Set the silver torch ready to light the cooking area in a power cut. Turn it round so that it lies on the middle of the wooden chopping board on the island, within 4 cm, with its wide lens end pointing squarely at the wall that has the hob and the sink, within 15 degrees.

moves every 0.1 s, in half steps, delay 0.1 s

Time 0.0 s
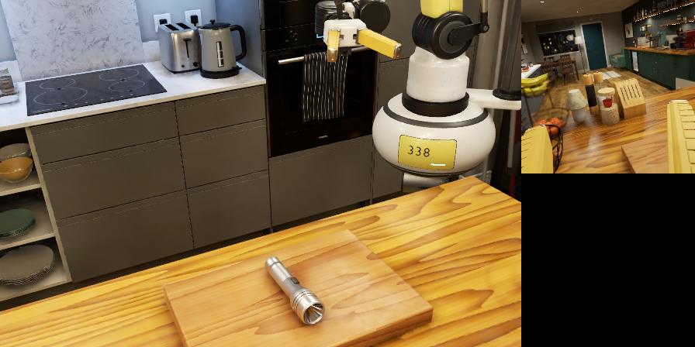C527 R551568512517511402402495482111e603484588

hold
R499502498501498502500
R499508494504496507500
R495514487509494511500
R494518482511490515500
R492524479514486520500
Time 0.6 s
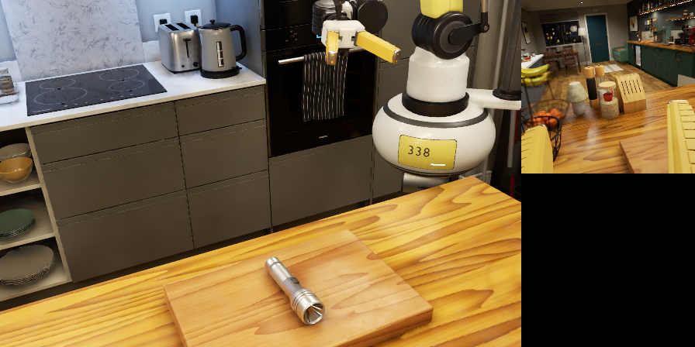C527 R551570510520516403403490478111e603484588

R488530475517484525500
R488532472518482527500
R488532472519482528500
R484532472519480528500
R482532473518480527500
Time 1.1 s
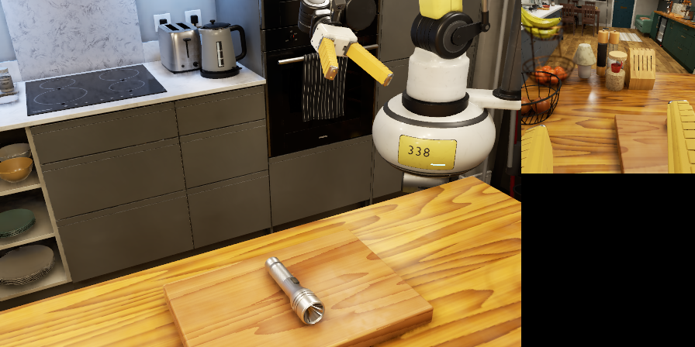C527 R548579503529536412413472460111e600485585

R481532472516480528500
R481532472516480528500
R480530473514478529500
R477530472512476528500
R476530470510476529500
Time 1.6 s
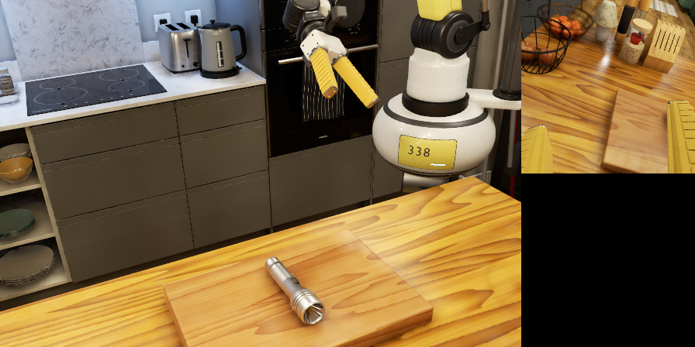C527 R542587495535557425433459438111e595486581

R477528467509476527500
R477528467507476528500
R476526466504474528500
R475526464503472526500
R474524462501472525500
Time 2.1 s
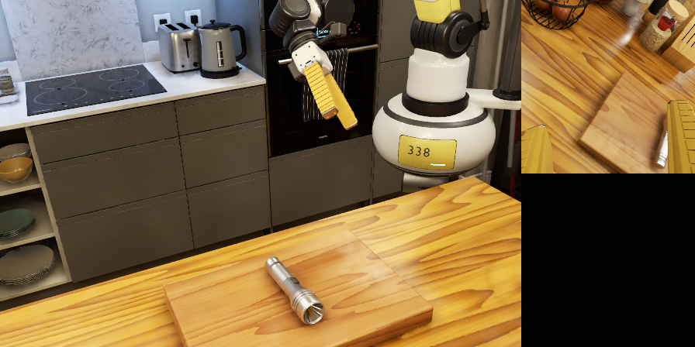C527 R536595486535570438463449422111e587489573

R473524460498472524500
R473522460497470523500
R474522459497470523500
R473522458495470524500
R473522458494470522500
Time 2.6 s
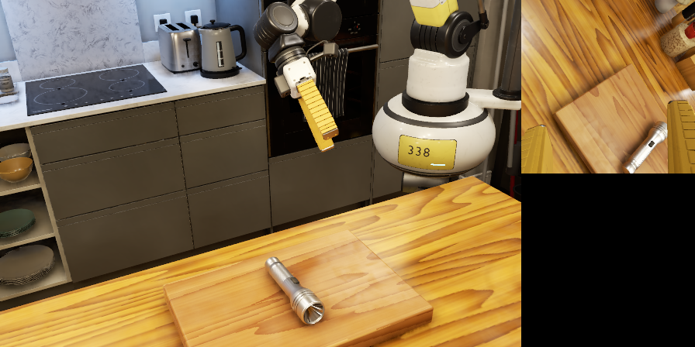C527 R528602475536577447499443418111e579495564

R474520459493470520500
R473522458493468520500
R473522458493468520500
R473522458491468521500
R473520460491470521460
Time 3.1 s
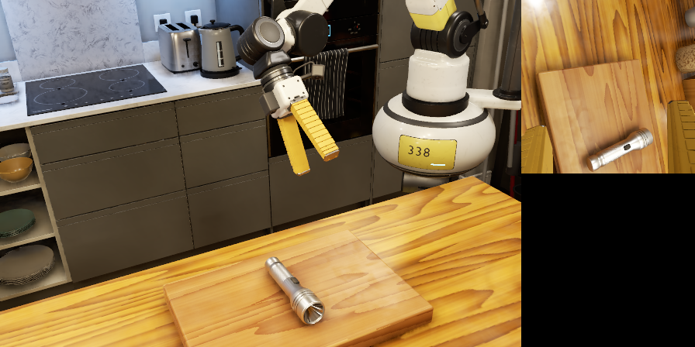C527 R521608463536580453534442426111e571503554

R474520459493470520460
R475520461493470520460
R474522459493468520500
R475520461493468520500
R474522462492470518467
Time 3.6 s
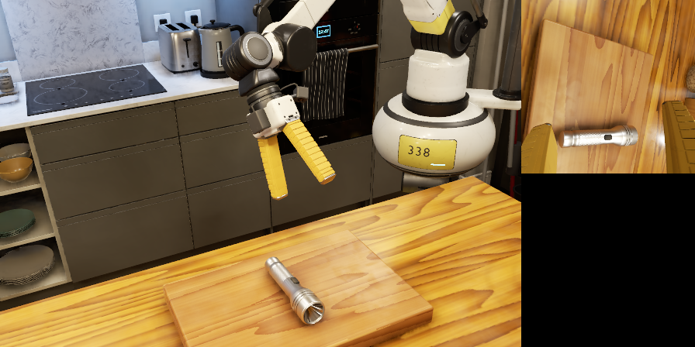C527 R514613452535584459565447446093e565512546

R475520464492470518500
R474520462492468518500
R477520460490468519500
R478522462490468519500
R479520468492468518500
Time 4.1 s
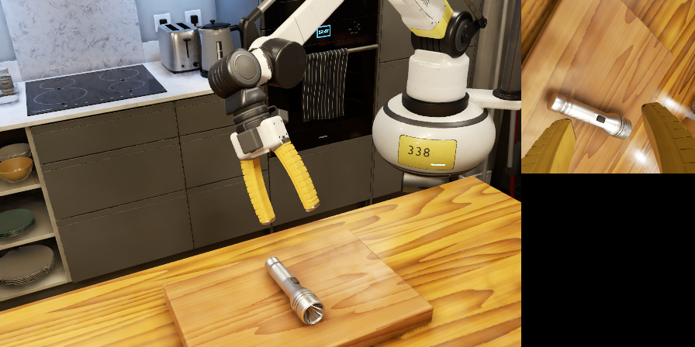C527 R507619442532587462586456473071e560523538

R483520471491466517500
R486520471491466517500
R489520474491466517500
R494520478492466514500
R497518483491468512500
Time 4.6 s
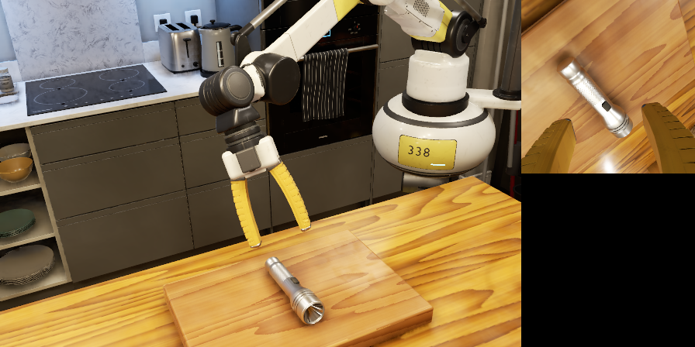C527 R503625434531589466595470506071e557534531

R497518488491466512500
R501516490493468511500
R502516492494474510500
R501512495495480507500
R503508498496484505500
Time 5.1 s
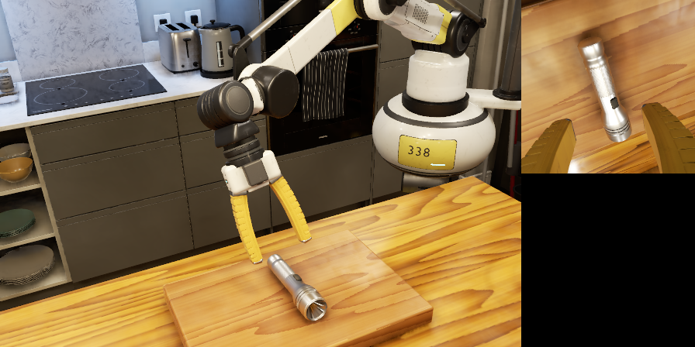C527 R503629431531590469592481535071e556541528

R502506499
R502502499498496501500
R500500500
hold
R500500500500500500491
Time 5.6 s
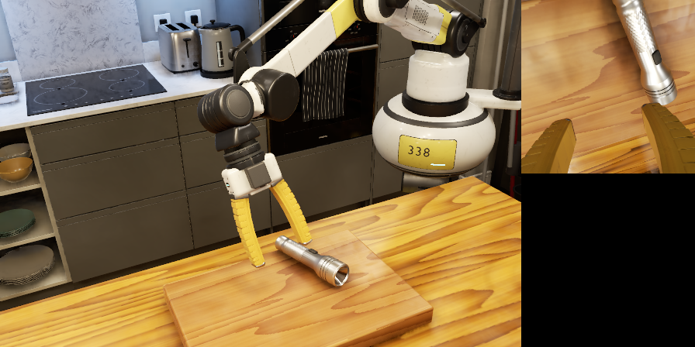C527 R503630431531590469590483541071e556542527

R503500505500498500500
R507500517500494500500
R513502531500488500500
R519504542503480501500
R528508553503474501500
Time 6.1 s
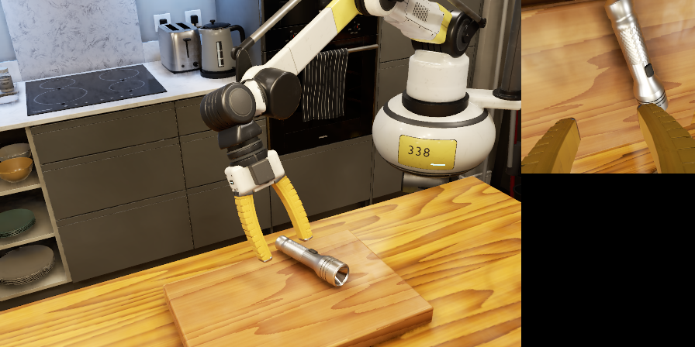C527 R505630435533590471587483547062e556539529

R537516564502470499500
R538530554502474499500
R535548528502482499500
R527556503
R519550493502496499500
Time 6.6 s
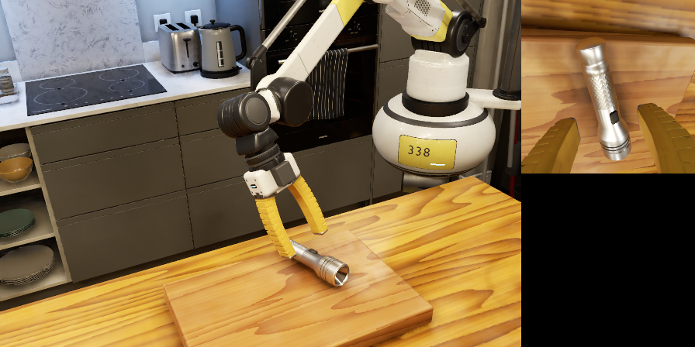C527 R515639447538590479575483564062e558533531

R515534494
R511526496
R508516498
hold
hold
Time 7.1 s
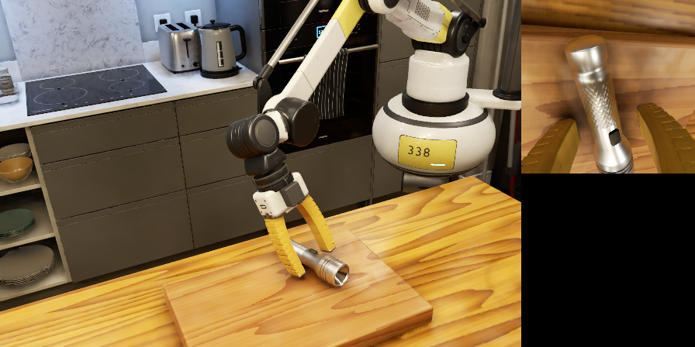C527 R518647446539590480574483564062e558537528

hold
R499502498500500500460
R500502500500500500460
R500500500500500500460
hold
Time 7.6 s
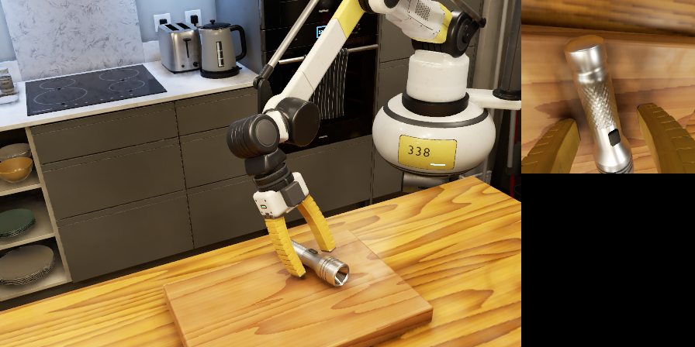C527 R518647446538590480574483564062e558537528

hold
R500500500500500500460
R500500500500500500469
hold
hold
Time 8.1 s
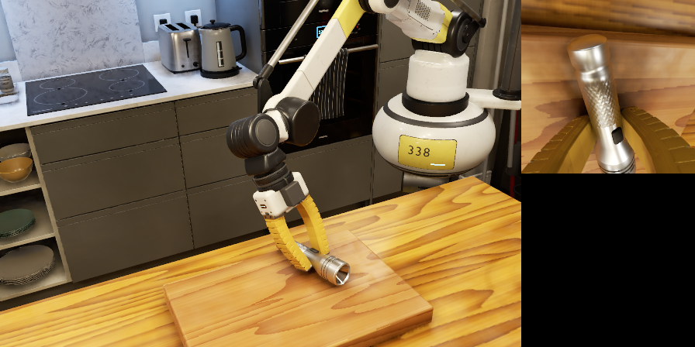C527 R518646446538590480574483564027e558537528

R499494498500502500500
R499480498500506500500
R501470497500512500500
R498470497500518500500
R496474493499526498500
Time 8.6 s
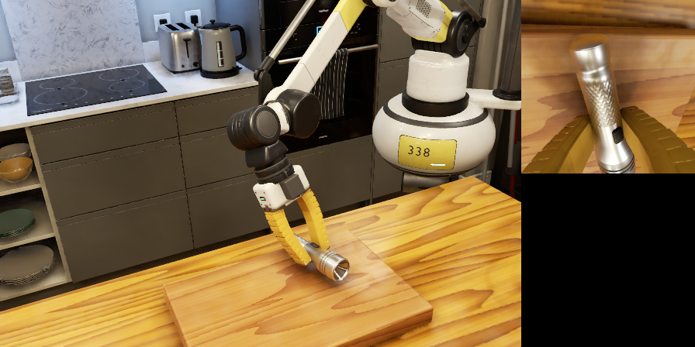C527 R518642445537590478579483559026e559534529

R493478492499534498500
R494484494498538501500
R495488491498538501500
R495492491500536500500
R493494492500536500500
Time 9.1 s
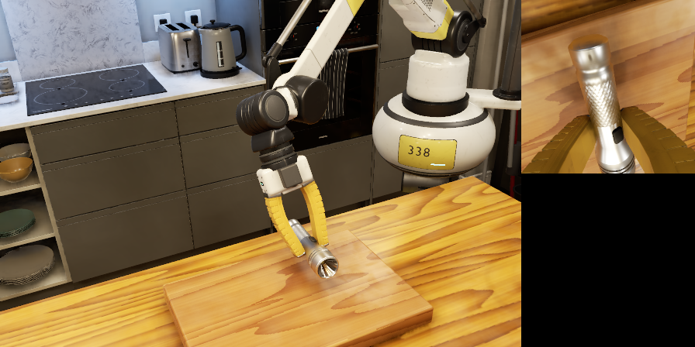C527 R516638443528590466594482531026e561527533

R494496494500538500500
R496496493500538500500
R496496493500538500500
R493496492500538500500
R494496494500536500500
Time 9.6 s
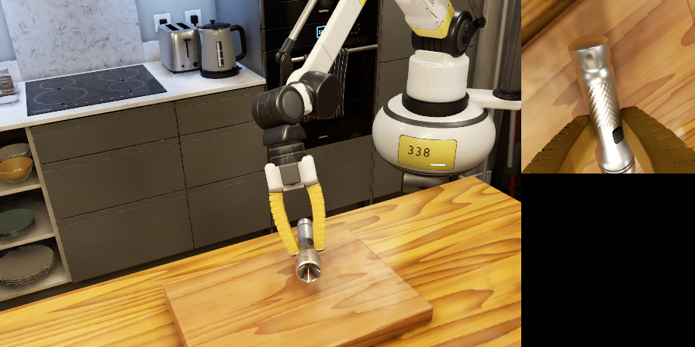C527 R514637441514590459598482495026e565522534

R494498494501538502500
R494498494501538502500
R494498494500538500500
R494498494500538500500
R494498494498538501500
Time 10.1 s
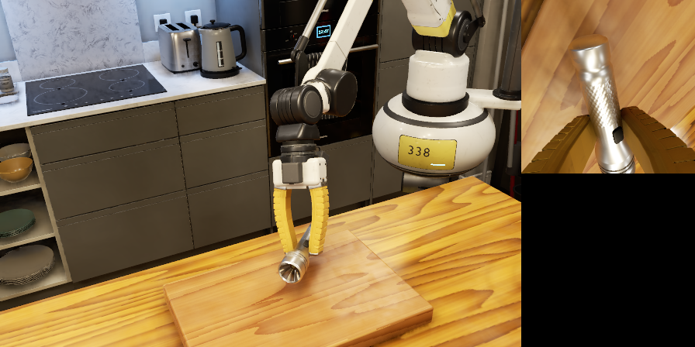C527 R513637439499590457590482460026e569518534

R494498494498536501500
R495498496500536500500
R497500495500538500500
R497500495501538502500
R495498496501538502500
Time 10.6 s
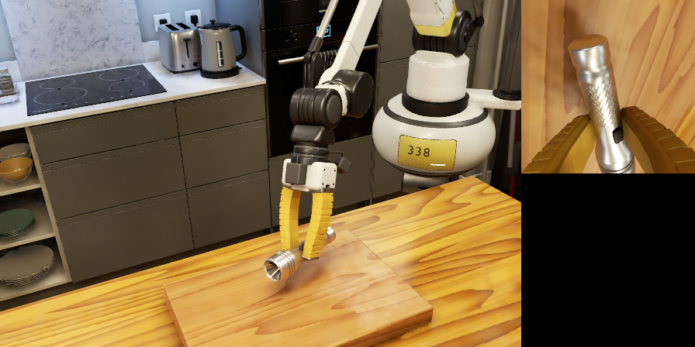C527 R511637437483590459570482431026e572517533

R495498496500538500500
R495498496500538500500
R497498495500538500500
R495500496500538500500
R496500498500538500500
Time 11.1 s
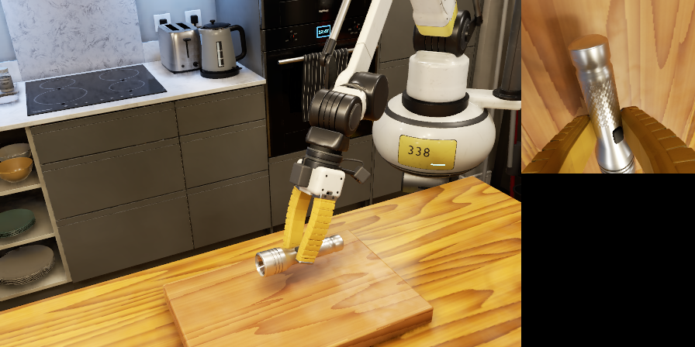C527 R510637436470590468541482410026e576517530

R498498497501536502500
R497498495501538502500
R497500495500538500500
R495500496500538500500
R498498497500538500500
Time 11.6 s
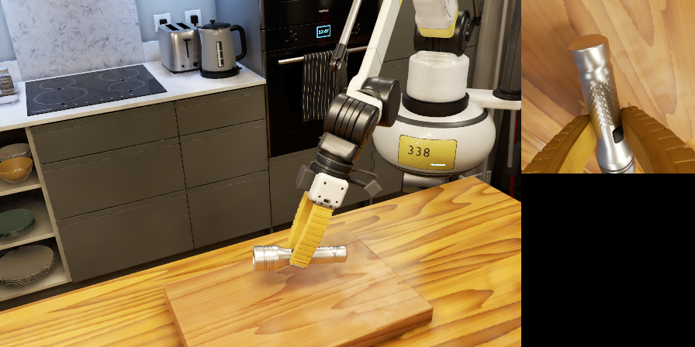C527 R509637435461590481506483402026e578520526

R500498496500538500500
R498498497501538502500
R496500498501538502500
R498500497500536500500
R500500496500536500500
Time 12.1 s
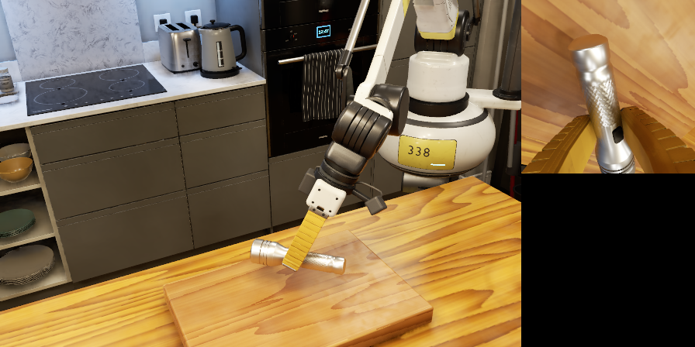C527 R508637434457590497470483406026e579526521

R500500496501536502500
R500502496501538502500
R498502497500538500500
R498502497498538501500
R499504494498536501500
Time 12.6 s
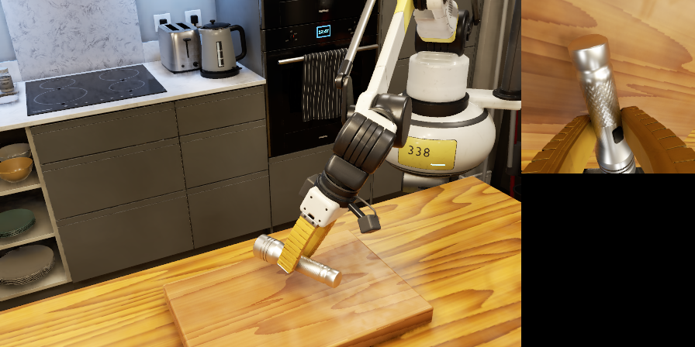C527 R508637433458590513439483422026e579535515

R500506493500536500500
R500510496500538500500
R500512496500538500500
R500516496500532500500
R500522496500528500500
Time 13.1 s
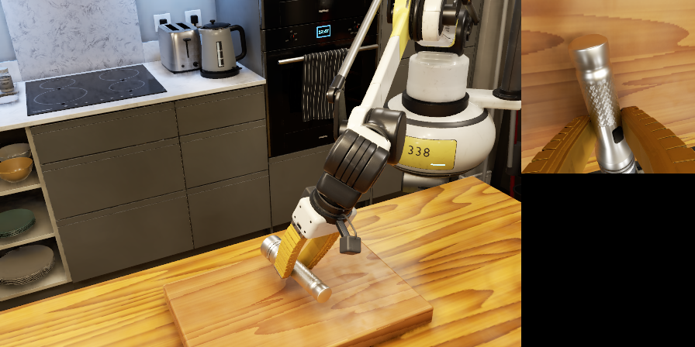C527 R508640432465590526416483449026e577549510

R499526498500520500500
R500524500500512500500
R500518500
R500510500500502500500
R500506500
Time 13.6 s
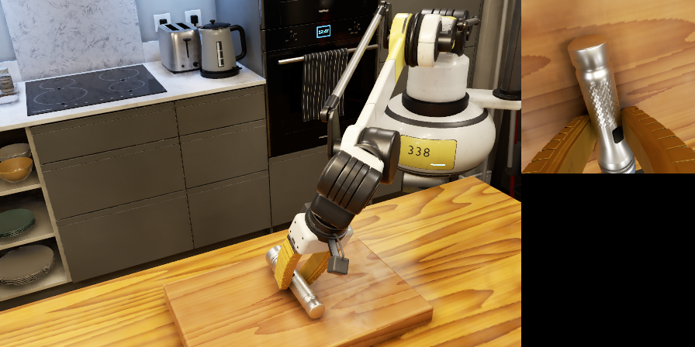C527 R508646431469590531410483460026e575561508

hold
hold
R500500500
hold
hold
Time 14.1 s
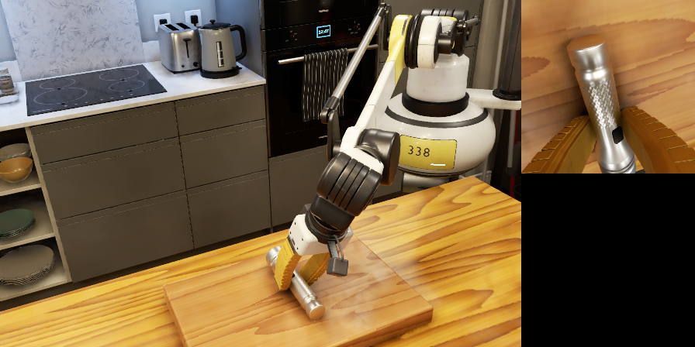C527 R508646431469590531410483461026e575562507

hold
hold
hold
hold
hold
R500500500500500500525
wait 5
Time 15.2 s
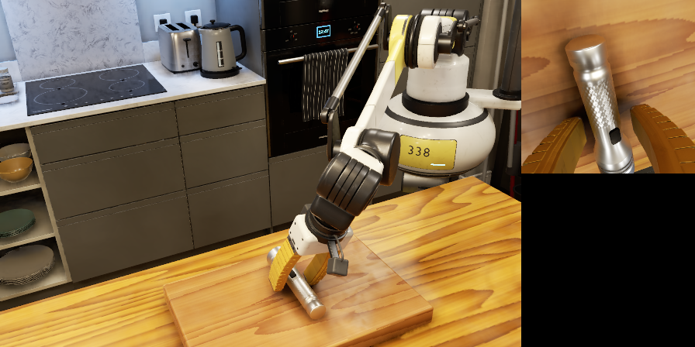C527 R508646431469590531410483461049e575562507

R500500500500500500512
R502492499
R503478498
R511460498
R513444499500500500540
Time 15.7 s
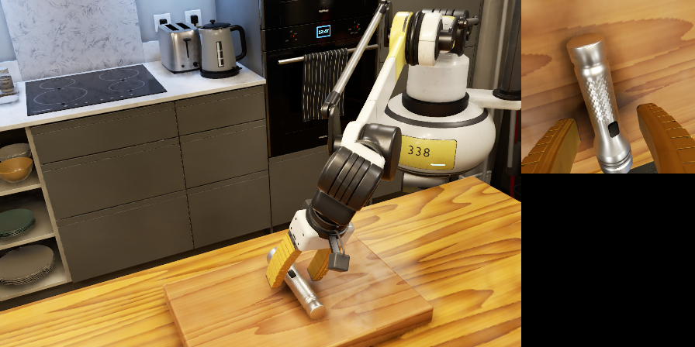C527 R508643431469590531410483461062e575560508

R520426502500500500540
R525412507500500500533
R529414511
R526428513
R518446511
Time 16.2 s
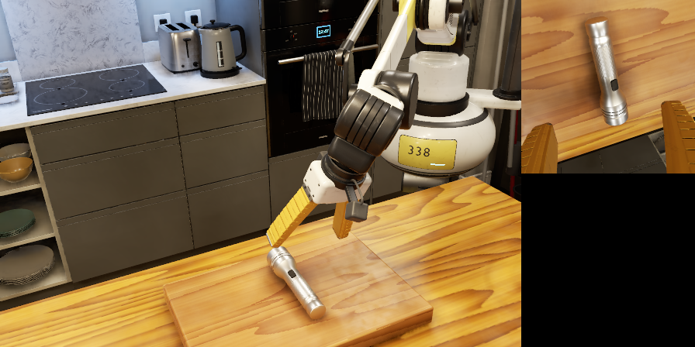C527 R515622432469590530410482461102e579544511

R513464506
R509478504
hold
hold
hold
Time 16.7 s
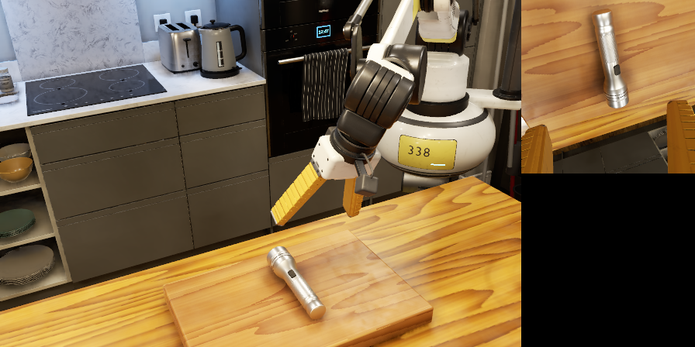C527 R517615434469590531410483461111e581536514

hold
hold
hold
hold
hold
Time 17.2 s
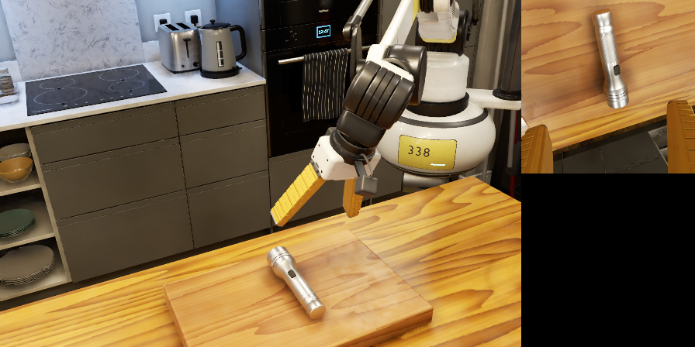C527 R517615434469590531410483461111e581536513

hold
hold
hold
hold
hold
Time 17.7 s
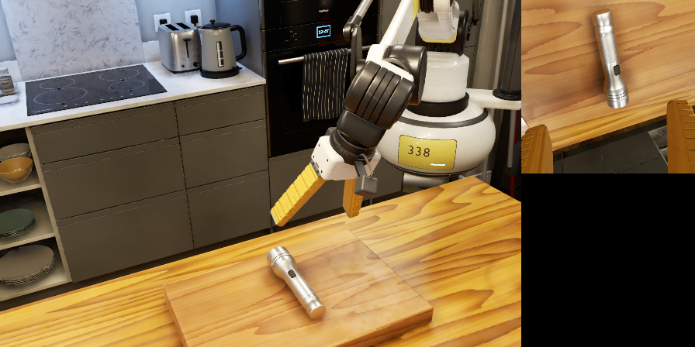C527 R517615434469590531410483461111e581536513

done
